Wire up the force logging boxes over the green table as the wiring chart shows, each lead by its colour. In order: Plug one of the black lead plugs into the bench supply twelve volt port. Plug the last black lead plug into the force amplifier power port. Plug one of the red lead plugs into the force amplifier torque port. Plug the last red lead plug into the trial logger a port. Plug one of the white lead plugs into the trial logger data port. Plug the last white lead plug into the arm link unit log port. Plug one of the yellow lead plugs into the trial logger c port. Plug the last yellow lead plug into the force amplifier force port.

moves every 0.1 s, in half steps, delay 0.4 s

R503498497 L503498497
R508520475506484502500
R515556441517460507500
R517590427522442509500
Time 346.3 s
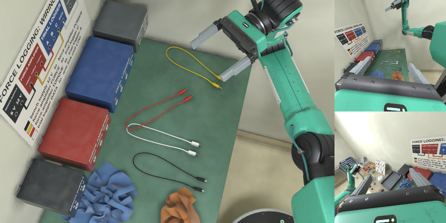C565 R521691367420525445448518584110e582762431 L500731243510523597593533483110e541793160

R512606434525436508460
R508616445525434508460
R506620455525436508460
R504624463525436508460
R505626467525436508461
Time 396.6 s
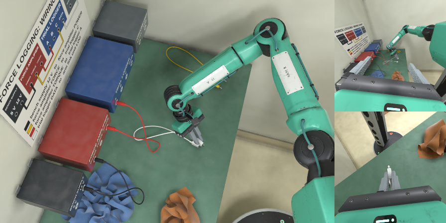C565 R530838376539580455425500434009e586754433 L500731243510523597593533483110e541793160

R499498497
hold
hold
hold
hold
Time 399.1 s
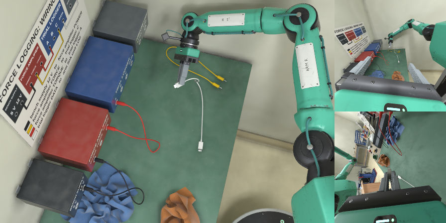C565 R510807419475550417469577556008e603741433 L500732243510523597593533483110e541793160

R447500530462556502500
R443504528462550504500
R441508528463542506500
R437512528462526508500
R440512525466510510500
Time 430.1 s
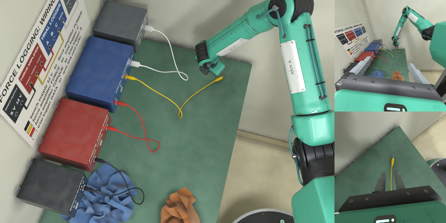C565 R548838450525594523568500426024e582706420 L500731243510523597593533483110e541793160

hold
R507520503
R516544509
R520554510
R517546507
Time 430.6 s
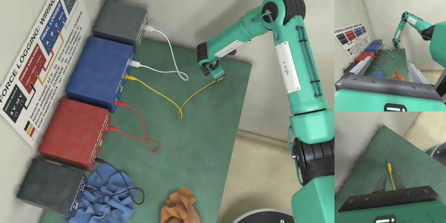C565 R552848452530594516547500412024e581717425 L500731243510523597593533483110e541793160

R510538502
R505528498
R503514499
R503504499
hold
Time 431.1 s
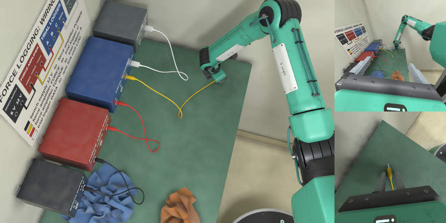C565 R555859454530594516548500412024e581725428 L500731243510523597593533483110e541793160

R503502499499502502500
hold
hold
R503502499500500500475
hold
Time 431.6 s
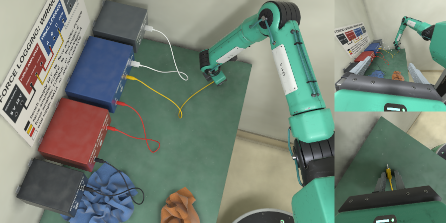C565 R555862454530594516548500412025e581729429 L500732243510523597593533483110e541793160

R503500499
hold
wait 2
R503494499502498501500
R500460494502494501500
R499420487500486500500
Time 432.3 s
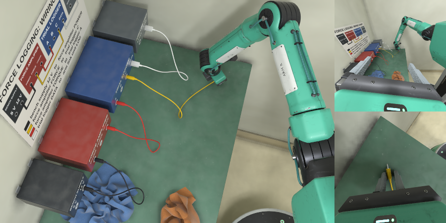C565 R555862454530594516547500412011e582729429 L500732243510523597593533483110e541793160

R492392473500468500500
R486386455500452500500
R474394437501446498500
R468412431501450498500
R476448453500468500500
